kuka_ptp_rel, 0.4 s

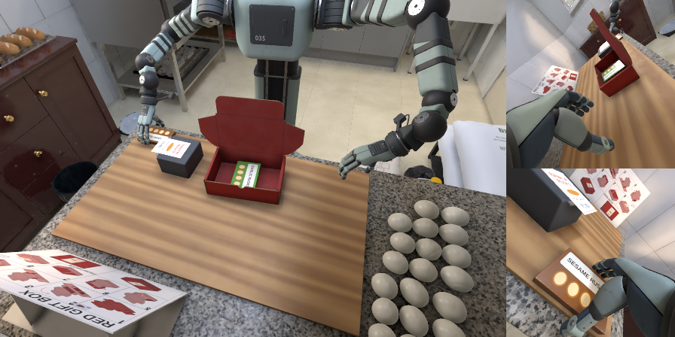R joints 134 132 36 117 45 24 -102, 325 -428 775, 2 11 -99, 99 -16 0, 81, tips 13 -16 100, 17 94 101, 4 96 102, -10 95 99. L joints 119 38 5 72 -35 -52 -75, 535 294 934, -4 -15 -99, -29 95 -14, 62, tips 12 -2 105, 18 -77 105, 3 -76 105, -10 -77 102. Torso joints 734. Base. Camera 1085 136 1514, -65 -15 -75, -19 98 -2

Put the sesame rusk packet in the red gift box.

R: PTP_REL {A1 -0.01, A2 -0.04, A3 -0.45, A4 -0.31, A5 -0.57, A6 -0.09, A7 -0.35}
R: SET_thumb({thumb_x -0.1, thumb_y 0.8, thumb_z 0.6})
R: SET_index({index_x -0.1, index_y -0.3, index_z 1.1})
R: SET_middle({middle_x 0.0, middle_y -1.7, middle_z 0.1})
L: PTP_REL {A1 -0.11, A2 -0.01, A3 0.04, A4 -0.06, A5 -0.01, A6 0.03, A7 -0.02}
L: GRIP(62.9)
